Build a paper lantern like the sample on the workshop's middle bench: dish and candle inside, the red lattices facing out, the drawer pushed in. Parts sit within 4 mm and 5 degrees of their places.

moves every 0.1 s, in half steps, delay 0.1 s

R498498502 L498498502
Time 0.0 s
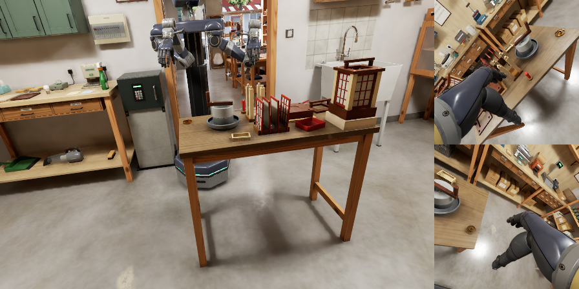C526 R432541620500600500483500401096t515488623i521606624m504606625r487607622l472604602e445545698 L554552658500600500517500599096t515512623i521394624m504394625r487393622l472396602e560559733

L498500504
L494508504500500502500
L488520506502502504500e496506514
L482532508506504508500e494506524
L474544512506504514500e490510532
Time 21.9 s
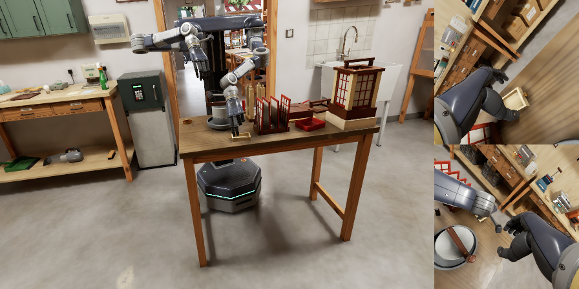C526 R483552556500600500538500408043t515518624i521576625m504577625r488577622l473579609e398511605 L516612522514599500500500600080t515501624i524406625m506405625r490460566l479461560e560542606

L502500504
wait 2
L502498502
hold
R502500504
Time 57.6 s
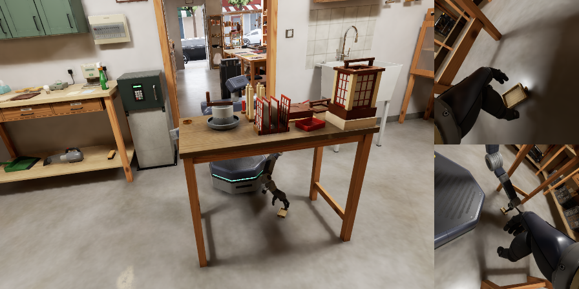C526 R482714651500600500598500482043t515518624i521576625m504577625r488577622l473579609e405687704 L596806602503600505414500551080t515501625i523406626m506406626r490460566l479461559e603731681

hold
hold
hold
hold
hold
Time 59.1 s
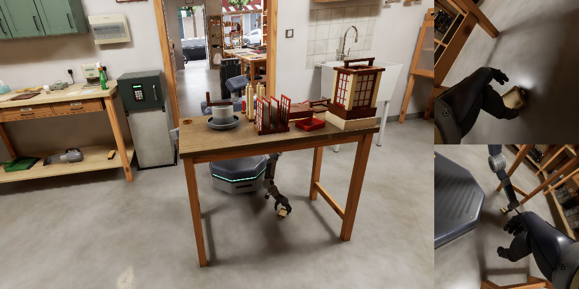C526 R482714651500600500598499482043t515518624i521576625m504577625r488577622l473579609e405687704 L599815600502600505414499551072t515497625i523409626m506410626r490460566l479461559e600730678

L500534500t500496500i500503500m500505500
L500520500t500496500i500503500m500505500
Lt500496500i500503500m501505500
L500498500t500496500i500503500m501505500
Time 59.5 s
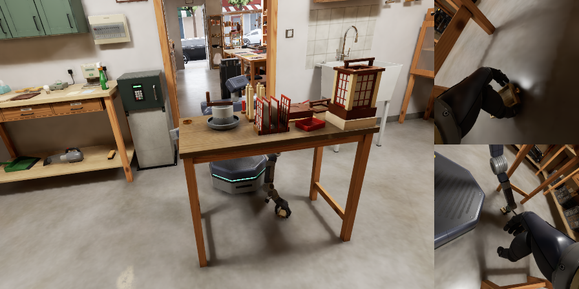C526 R482714651500600500598499482043t515518624i521576625m504577625r488577622l473579609e405687704 L599821600502600505414500551062t515492625i523413626m506417626r490460566l479461559e597729676

Lt500496500i500503500m500506500
Lt500496500i500503500m500506500
Lt500501500i500504500m500501500
Li500504500
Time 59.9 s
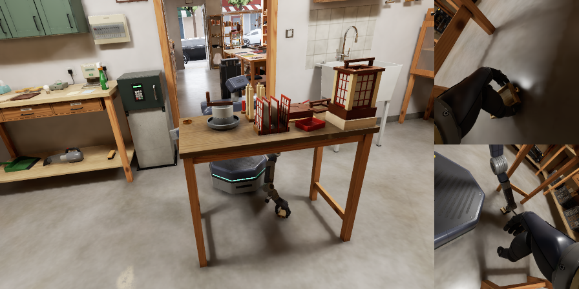C526 R482714651501600500598499482043t515518624i521576625m504577625r488577622l473579609e405687704 L599821600502600505414500551055t515490625i523417626m506421626r490460566l479461559e597729676

Li500504500
Li500505500
Li500505500
Lt500499500i500501500m500502500
Lt500490499i500503499m500505498r500500499
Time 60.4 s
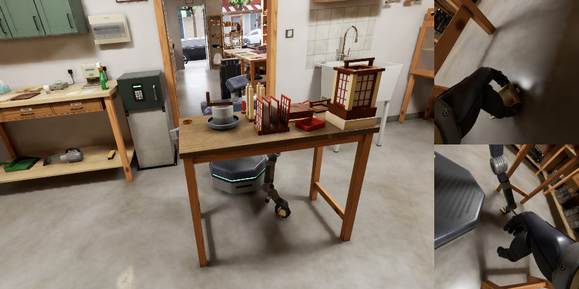C526 R482714651501600500598499482043t515518624i521576625m504577625r488577622l473579609e405687704 L599821600502600505414500551055t515492625i523422626m507421626r490460566l479461559e597729676

Lt501481498i500507498m500509497r500500497l500500497
Lt501476497i499510498m499510497
Lm499510498r500500497
Lt501477497i499512499m499512498r500500497l501499498
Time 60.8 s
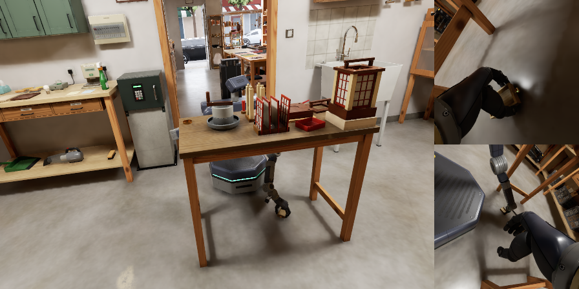C526 R482714651501600500598499482043t515518624i521576625m504577625r488577622l473579609e405687704 L599821600502600505414500551051t515489624i524423625m506423625r490460563l479461557e597729676

Ll501499498
Lm500512497r500500497l501499498
Ll500500498
L500496500i499511498r500499497l500500498
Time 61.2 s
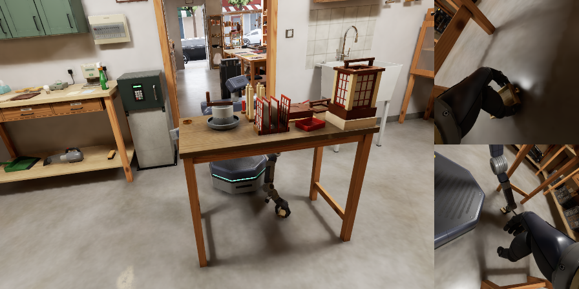C526 R482714651501600500598499482043t515518624i521576625m504577625r488577622l473579609e405687704 L599821600502600505414500551051t515489624i524423626m506423625r491460559l479459554e597729676

L500480500
L500460502r499499498l500499498
L496440508500506500500
L492428516500512500500e541514545
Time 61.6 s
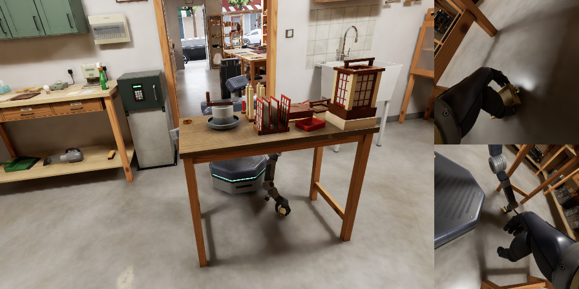C526 R482714651501600500598499482043t515518624i521576625m504577625r488577622l473579609e405687704 L599813601502600504415500553051t515489624i524423625m506423625r490459557l479459552e601731681

L488422526500522500500t502476496r500499499l500499499
L480424538502532500500
L473430550502540500500
L471434556500546500500e505524594
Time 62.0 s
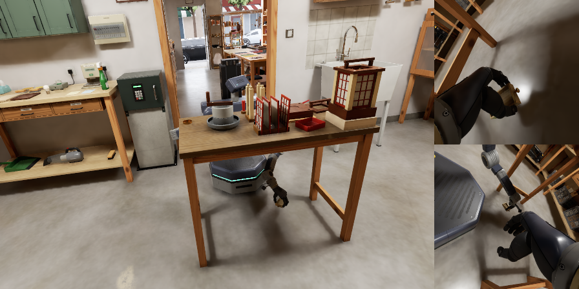C526 R482714651501600500598499482043t515518624i521576625m504577625r488577622l473579609e405687704 L595796608503600504429500570051t515489624i524423625m506423625r490458556l478458551e608736696

L469436556500550500500e495520594
L469436556500548500500e487516588
L469436554500548500500e495508574
L469436552500548500500e527492554
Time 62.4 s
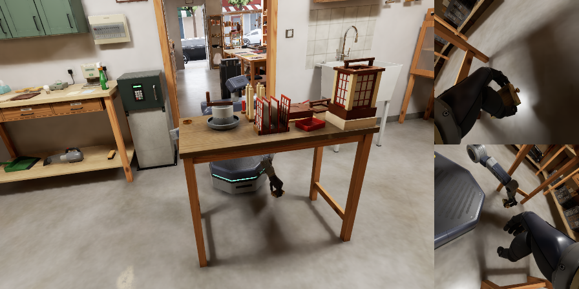C526 R482714651501600500598499482043t515518624i521576625m504577625r488577622l473579609e405687704 L588782620505600502459500591051t515489624i524423625m506423625r490458556l478458551e606739716

L469436556502548500500e564474537
L469438560502550500500
L469442564502552500500
L467444566502552502500
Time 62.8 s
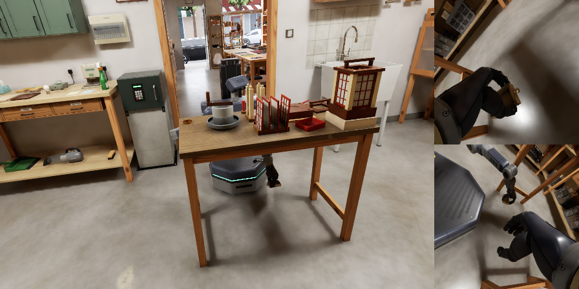C526 R482714651501600500598499482043t515518624i521576625m504577625r488577622l473579609e405687704 L581768633506600499495501600051t515489624i524423625m506423625r490458556l478458551e622731723

L465450568502554502500
L465454568502558500500
L463460570502560500500
L463466572502560500500
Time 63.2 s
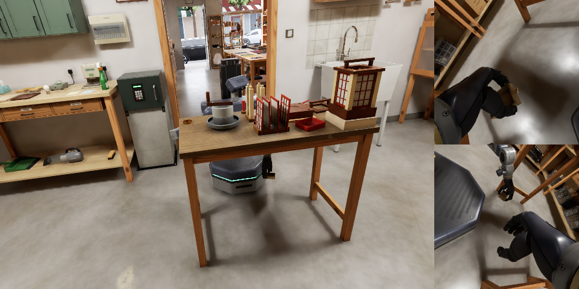C526 R482714651501600500598499482043t515518624i521576625m504577625r488577622l473579609e405687704 L573758647505600497537500593051t515489624i524423625m506423625r490458556l478458551e637718726

L463472572502560500500
L463478570502560500500e550428487
L469486558502552500500e540442485
L477490542502538502500
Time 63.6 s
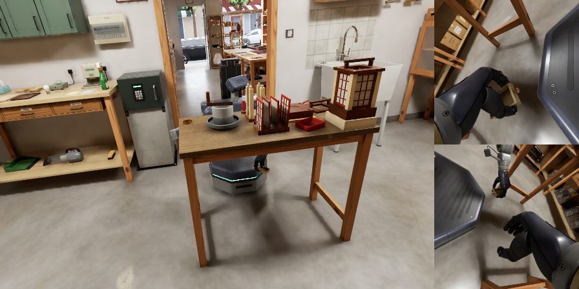C526 R482714651500600500598500482043t515518624i521576625m504577625r488577622l473579609e405687704 L565753662504600496573500568051t515489624i524423625m506423625r490458556l478458551e648704724

L488494524500520502500
L498498508500506500500
hold
L500500500
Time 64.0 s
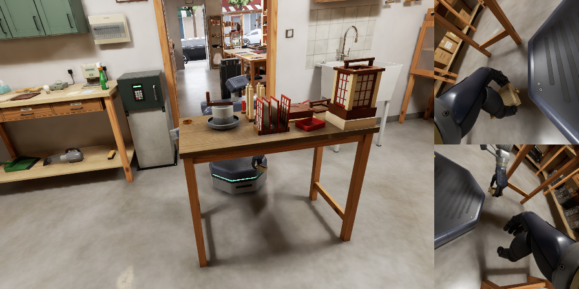C526 R482714651500600500598500482043t515518624i521576625m504577625r488577622l473579609e405687704 L564752665503600496579500561051t515489624i524423625m506423625r490458556l478458551e649701723

L500500500500500500500
hold
R500496500 L500496500
R500490500e500492498 L500492500e502490500
R500484502e500484500 L500486500e500482500
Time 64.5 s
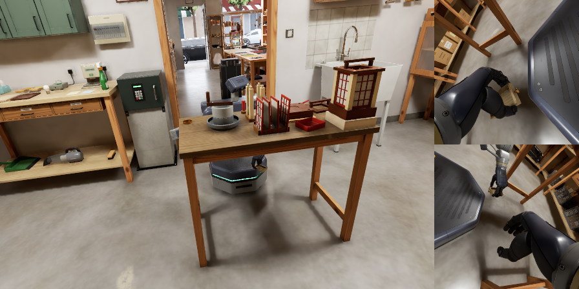C526 R482713651500600500598500482043t515518624i521576625m504577625r488577622l473579609e405686704 L564751665503600496579500561051t515489624i524423625m506423625r490458556l478458551e650700723

R500478502e500478500 L500478502e500476500
R500474502e500474500 L500472502e500472500
R500466502e500466500 L500466500e500466500
R500460502e500460500 L500460500e500460502
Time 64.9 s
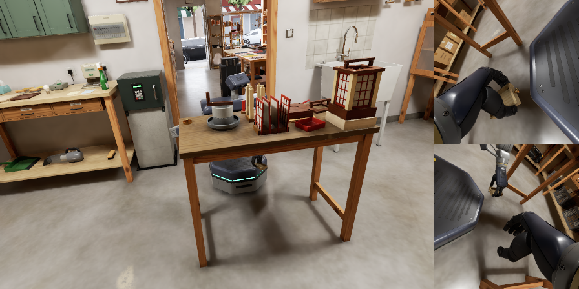C526 R482707651500600500598500482043t515518624i521576625m504577625r488577622l473579609e405680704 L564745665503600496579500561051t515489624i524423625m506423625r490458556l478458551e650693722

R500456500e500456498 L500456500e500456500
R500450500e500454496 L500450500e502454500
R500444502e498450496 L500444502e502452498
R500448502e498452498 L500448502e502454498
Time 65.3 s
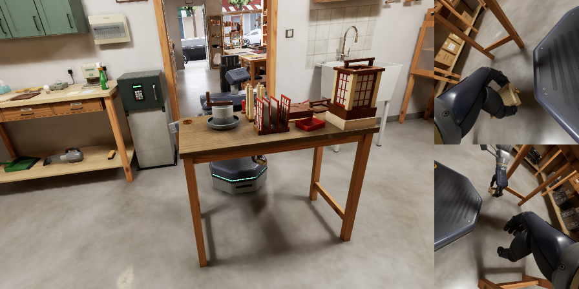C526 R482696651500600500598500482043t515518624i521576625m504577625r488577622l473579609e405670704 L564734665503600496579500561051t515489624i524423625m506423625r490458556l478458551e650683722

R500454500e500456498 L500454500e500458500
R500458500e500458500 L500458500e500458500
R500460502e500460500 L500460502e500458502
R500458502e500460500 L500460502e500458500
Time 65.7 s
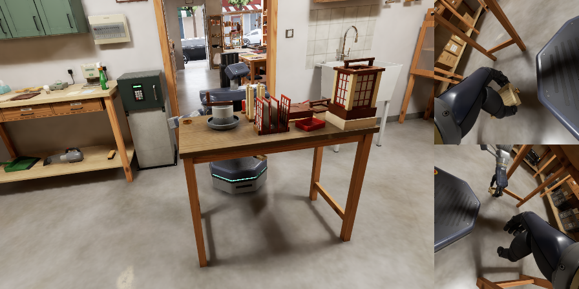C526 R482686651500600500598500482043t515518624i521576625m504577625r488577622l473579609e405660704 L564724665503600496579500561051t515489624i524423625m506423625r490458556l478458551e650674722

R500456502e500458500 L500456500e500458500
R500456502e500456500 L500456500e500456500
R500456502e500456500 L500456502e500456500
R500458500e500458500 L500458502e500458500
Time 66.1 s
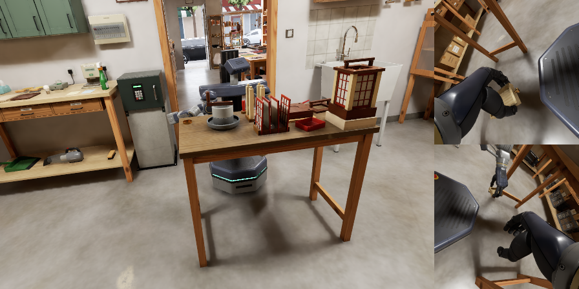C526 R482676651500600500598500482043t515518624i521576625m504577625r488577622l473579609e405651704 L564715665503600496579500561051t515489624i524423625m506423625r490458556l478458551e650664722

R500456500e500458498 L500456500e500458500
R500458502e500458500 L500458500e500458502
R500458502e500458500 L500456502e500458500
R500458502e500460500 L500458502e500458500
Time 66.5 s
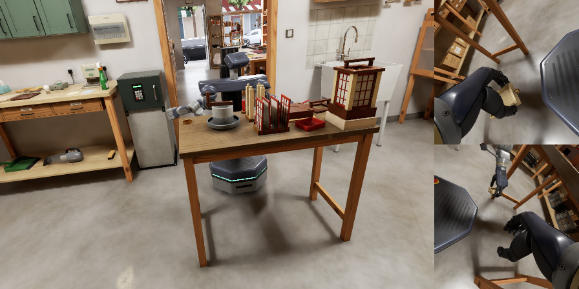C526 R482667651500600500598500482043t515518624i521576625m504577625r488577622l473579609e405641704 L564705665503600496579500562051t515489624i524423625m506423625r490458556l478458551e650655722

R500458502e500458500 L500460500e500458500
R500456502e500456500 L500458500e500458500
R500458502e500458498 L500456502e500458502
R500456502e500458498 L500456502e500458500
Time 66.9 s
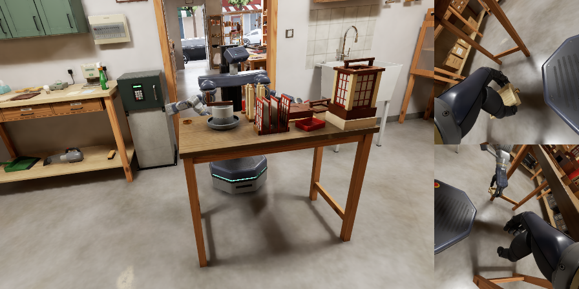C526 R482658651500600500598500482043t515518624i521576625m504577625r488577622l473579609e405632704 L564696665503600496579500561051t515489624i524423625m506423625r490458556l478458551e650646722

R500458502e500458498 L500458502e500458500
R500460500e500460500 L500460502e500458500
R500460500e500460500 L500458500e500458502
R500456502e500456500 L502456500e500458502
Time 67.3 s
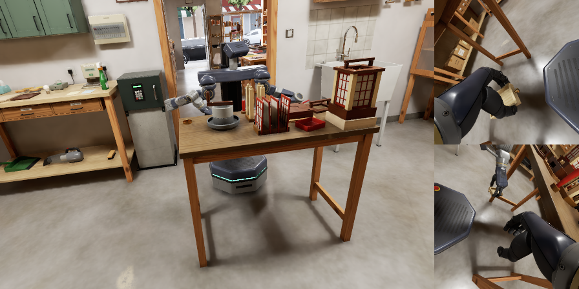C526 R482649651500600500598500482043t515518624i521576625m504577625r488577622l473579609e405623704 L564687665503600496579500561051t515489624i524423625m506423625r490458556l478458551e650636722

R500456502e500456498 L500456502e500458500
R500456502e500458498 L500456502e500458500
R500458502e500460498 L500458502e500458500
R500462502e500462500 L500462502e500460500
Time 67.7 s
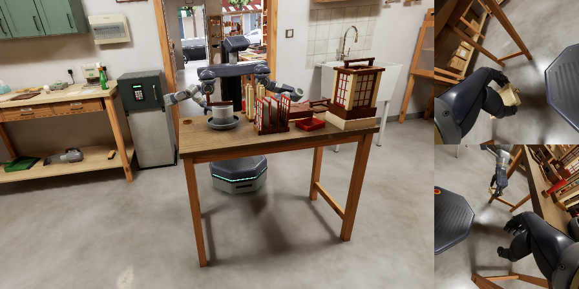C526 R482639651500600500598500482043t515518624i521576625m504577625r488577622l473579609e405614703 L564678665503600496579500561051t515489624i524423625m506423625r490458556l478458551e650627722

R500462502e500462500 L500462502e500462500
R500462502e500462500 L500462500e500462500
R500460502e500460500 L500460500e500460500
R500458502e500460500 L500460502e500460500
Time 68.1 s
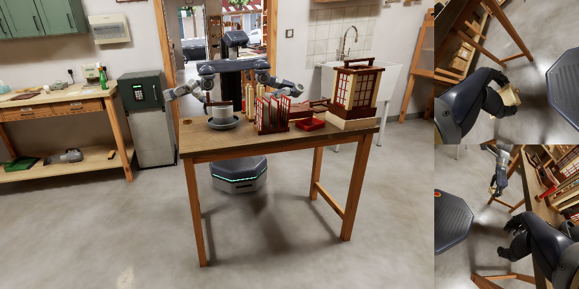C526 R482631651500600500598500482043t515518624i521576625m504577625r488577622l473579609e405605704 L564669665503600496579500562051t515489624i524423625m506423625r490458556l478458551e650619722

R500460502e500460500 L500460502e500462502
R500458502e500460498 L500458502e500460500
R500458502e500460498 L500458502e500458500
R500460502e500460500 L500460502e500460500
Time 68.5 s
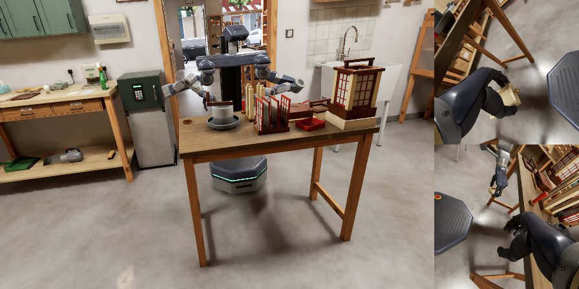C526 R482622651500600500598500482043t515518624i521576625m504577625r488577622l473579609e405596704 L564660665503600496579500561051t515489624i524423625m506423625r490458556l478458551e650610722

R500464502e500462500 L500464500e500462502
R500468502e502464502 L500468500e498464502
R500474502e502470504 L500474502e498468504
R500482502e500480502 L500482502e500478502
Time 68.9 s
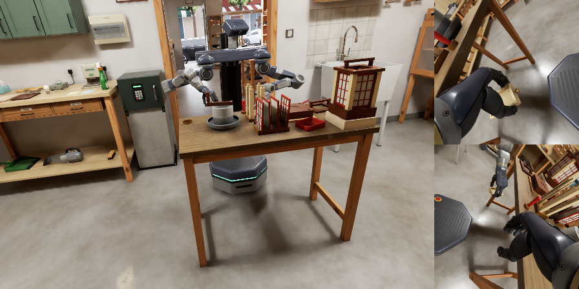C526 R482615651500600500598500482043t515518624i521576625m504577625r488577622l473579609e405588704 L564653665503600496579500561051t515489624i524423625m506423625r490458556l478458551e650602723

R500488502e500488500 L500488502e500488500
R500494502 Le500496500
hold
hold
hold
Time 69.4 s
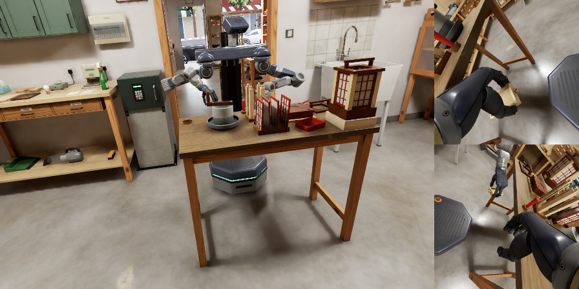C526 R482614651500600500598500482043t515518624i521576625m504577625r488577622l473579609e405587704 L564652665503600496579500561051t515489624i524423625m506423625r490458556l478458551e650600723

R500496502 L500496502
R500490502e500492498 L500490502e500492500
R500482502e500482498 L500482502e500482500
R500474502e500474500 L500474502e500474500
R500468502e500468500 L500468502e500468500
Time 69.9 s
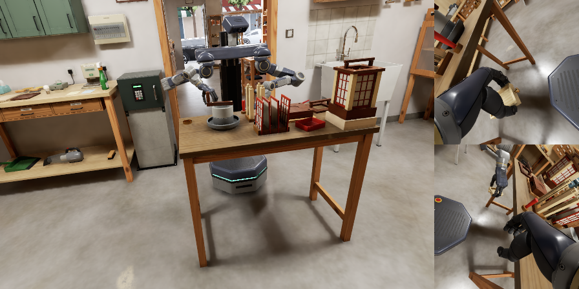C526 R482611651500600500598500482043t515518624i521576625m504577625r488577622l473579609e405584704 L564649665503600496579500561051t515489624i524423625m506423625r490458556l478458551e650597723

R500460502e500462498 L502460500e500462500
R500454502e500458496 L502454500e502458498
R500450502e498456496 L500450502e502458496
R500456502e500458498 L500456502e500460498
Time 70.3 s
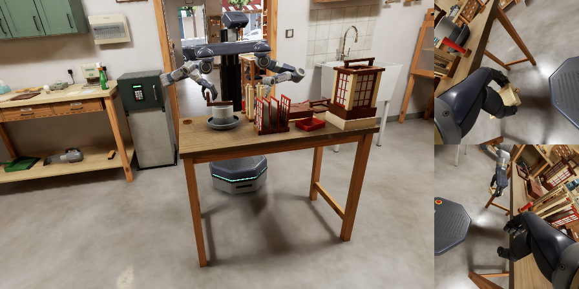C526 R482602651500600500598500482043t515518624i521576625m504577625r488577622l473579609e405575704 L564640665503600496579500562051t515489624i524423625m506423625r490458556l478458551e650588722

R500458502e500460498 L500458502e500460500
R500458502e500460498 L500458502e500460500
R500462502e500462500 L500462502e500462500
R502462504e500462500 L500462502e500462500
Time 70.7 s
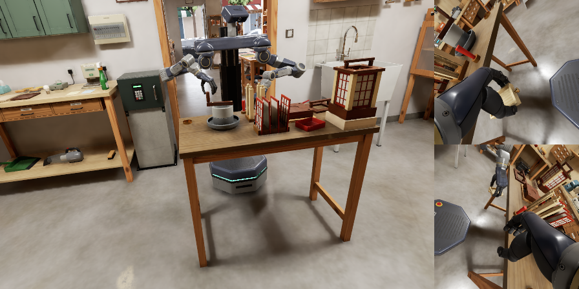C526 R482592651500600500598500482043t515518624i521576625m504577625r488577622l473579609e405566704 L564631665503600496579500561051t515489624i524423625m506423625r490458556l478458551e650579722

R502460504e500462500 L500462502e500462500
R500462502e500462500 L500462502e500462500
R500462502e500462500 L500462502e500462500
R500462502e500462500 L500462502e500462500
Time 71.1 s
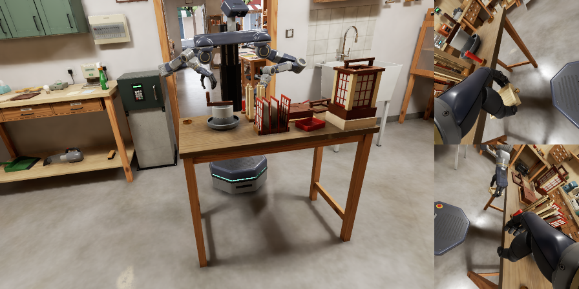C526 R482584651500600500598500482043t515518624i521576625m504577625r488577622l473579609e405557704 L564623665503600496579500561051t515489624i524423625m506423625r490458556l478458551e650571722

R500462502e500464500 L500462502e500462500
R500462502e500464500 L500462502e500462500
R500462502e500462500 L500462502t503477497i498512498m500511498r500499500e500462502
R500458502e500460498 L500458502e500460500
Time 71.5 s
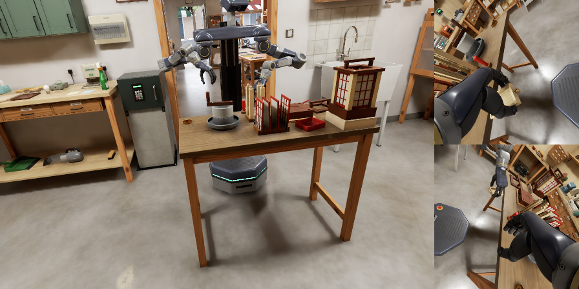C526 R482576651500600500598500482043t515518624i521576625m504577625r488577622l473579609e405549704 L564614665503600496579500561051t515489624i523423625m506423625r490458556l478458551e650563722

R500458502e500460500 L500458502e500460500
R500458504e500458500 L500458502e500460500
R500460504e500460500 L500460502t500476496m500510497e500460500
R500462502e500462500 L500462502e500460500
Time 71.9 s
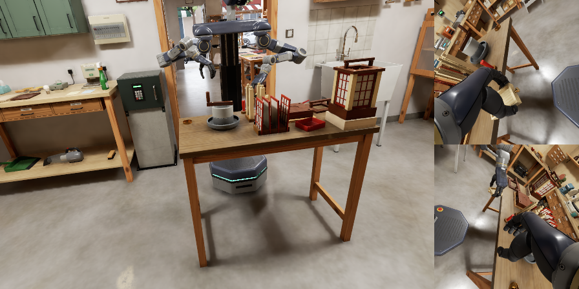C526 R482567651500600500598500482043t515518624i521576625m504577625r488577622l473579609e405540704 L564605665503600496579500562051t517489624i523423625m507424626r490457556l478458551e650554722

R500460502e500460500 L500460502e500460500
R500458502e500460498 L500458502e500460502
R500458502e500460500 L500458502e500460502
R500458502e500458500 L500458502e500458500
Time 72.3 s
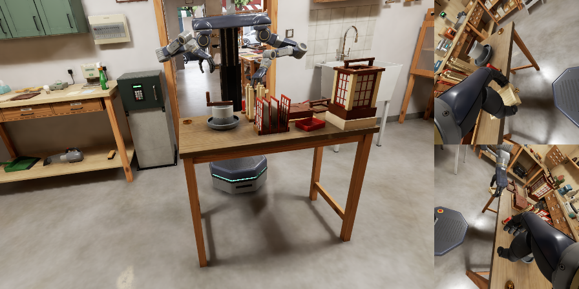C526 R482558651500600500598500482043t515518624i521576625m504577625r488577622l473579609e405531704 L564596665503600496579500561051t516489624i523423625m507423626r490457556l478458551e650545722

R500458504e500458500 L500458502e500458500
R500456504e500458500 L500456502e500458500
R500458502e500458500 L500458504e500458500
R500460502e500458498 L500458504e500458500
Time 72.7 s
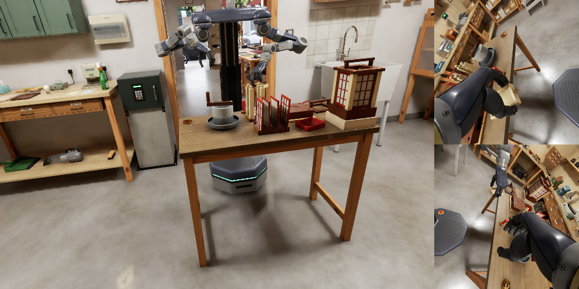C526 R482548651500600500598500482043t515518624i521576625m504577625r488577622l473579609e405522704 L564587664503600496579500561051t516489624i523423625m507423626r490457556l478458551e650535722

R500460502e500460500 L500460502e500460502
R500464504e502462502 L500464502e498460502
R500472504e502468504 L500472502e498464504
R500480502e500478502 L500482502e500476502
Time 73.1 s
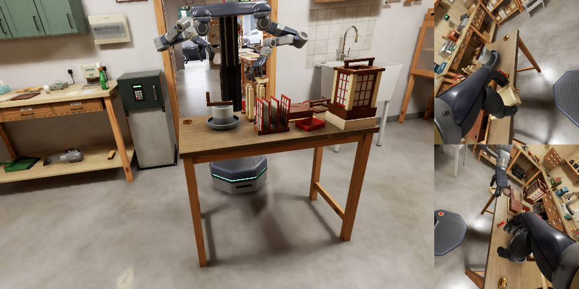C526 R482541651500600500598500482043t515518624i521576625m504577625r488577622l473579609e405514704 L564579665503600496579500561051t516489624i523423625m507423626r490457556l478458551e650527723

R500488502 L500490502t500477496i500511498e500490502
hold
hold
hold
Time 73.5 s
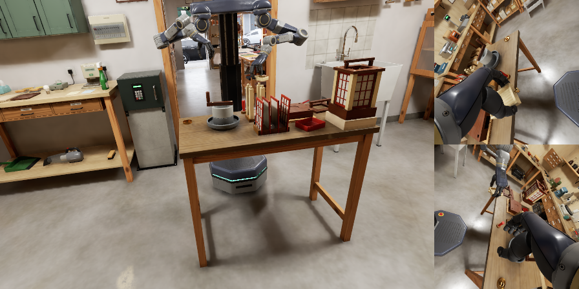C526 R482539650500600500598499482043t515518624i521576625m504577625r488577622l473579609e405512704 L564578665503600496579500561051t515489624i524423625m507423626r490457556l478458551e649526723

hold
L514508490500506500500
L530522474500514500500
L547534459500522500500
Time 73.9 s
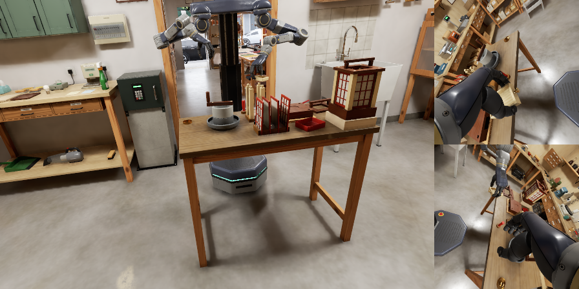C526 R482539651500600500598499482043t515518624i521576625m504577625r488577622l473579609e405512704 L566579663503600496581500559051t515489624i524423625m507423626r490457556l478458551e652521720

L559542449498526500500
L565546441498528500500e515436442
L565548439498528498500e505474456
L563546441498528498500
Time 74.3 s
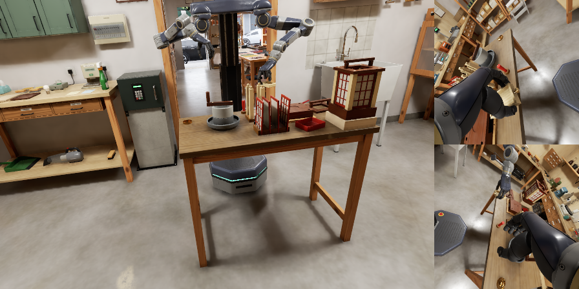C526 R482539650500600500598500482043t515518624i521576625m504577625r488577622l473579609e405512704 L579589651503600495591499542051t515489624i524423625m507423626r490457556l478458551e655509709

L561548445498528500500
L557550449498526502500
L555552451498526500500
L549558455498522498500
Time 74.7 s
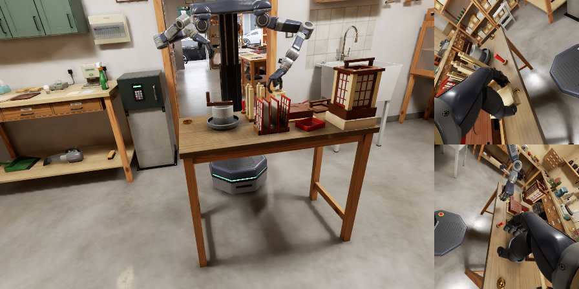C526 R482539651500600500598500482043t515518624i521576625m504577625r488577622l473579609e405512704 L592600638502600494597500523051t515489624i524423625m507423626r490457556l478458551e651519704

R500500502 L540562463498518498500t502477497m499511497e474540464
L526556478498512500500e478532472
L514542492498506500500
L504522500
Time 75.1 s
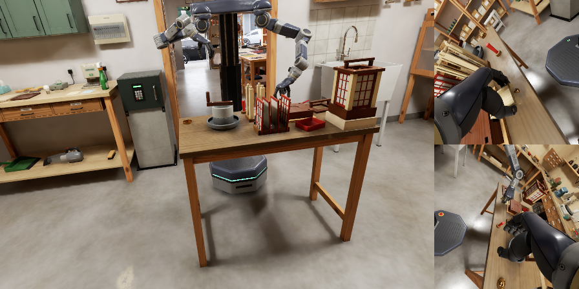C526 R482539650500600500598500482043t515518624i521576625m504577625r488577622l473579609e405513705 L599613631501600493599500511051t515489624i524423625m506423626r490457556l478458551e647527699

L502506502
hold
hold
L500504494500500498500
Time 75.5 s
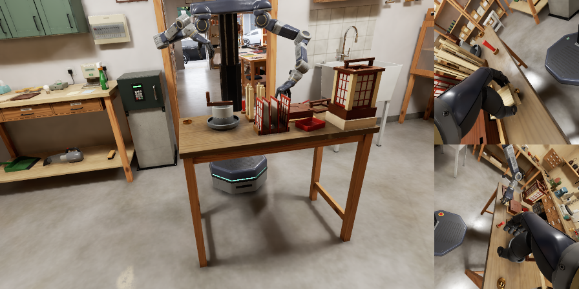C526 R482539651500600500598500482043t515518624i521576625m504577625r488577622l473579609e405512705 L600615631501600492599500511051t515489624i524423625m506423626r490457556l478458551e646528698

L500510488
L502508484
L502502484
L502500484
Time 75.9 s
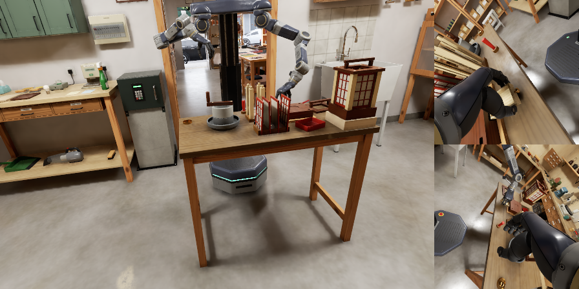C526 R482539651500600500598500482043t515518624i521576625m504577625r488577622l473579609e405512704 L600616628502600492599499511051t515489624i524423625m506423626r490457556l478458551e645529695

L502500486
L500498492
hold
hold
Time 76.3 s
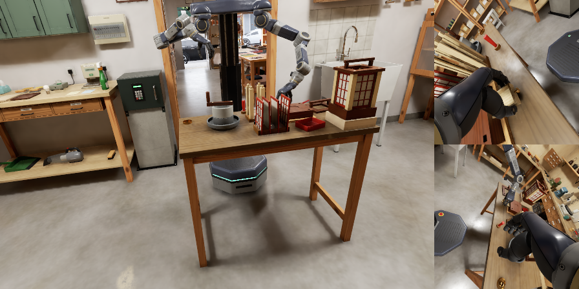C526 R482539651500600500598500482043t515518624i521576625m504577625r488577622l473579609e405512705 L600617625502600492599499511051t515489624i523423625m506423626r490457556l478458551e644529693

L502498490500498496500
L504496478502496494500
L504496470502496494500
L506496468502494492500e490486464
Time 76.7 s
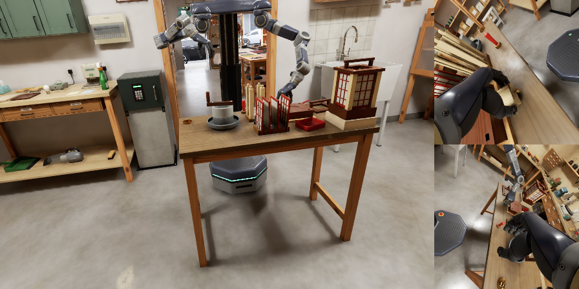C526 R482539651500600500598500482043t515518624i521576625m504577625r488577622l473579609e405512704 L601616622505600494599496512051t516489624i524423625m506423625r490457556l478458551e643529689

L506494468502494492500e490484466
L508494472500496494500e492488472
L506496482e496492486
L504498492498498496500e498496492
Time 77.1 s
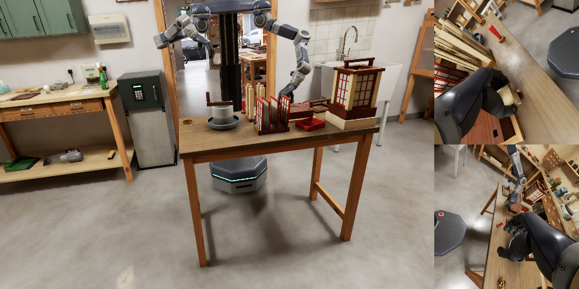C526 R482539651501600500598499482043t515518624i521576625m504577625r488577622l473579609e405512705 L602616616508600495599493515051t516489624i524423625m507423625r490457556l478458551e641527684

hold
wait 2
L504498500t501482498i499509499m500509498
L504496502t500494500i499503500m500503500
Lt500501500i500499500m500499500
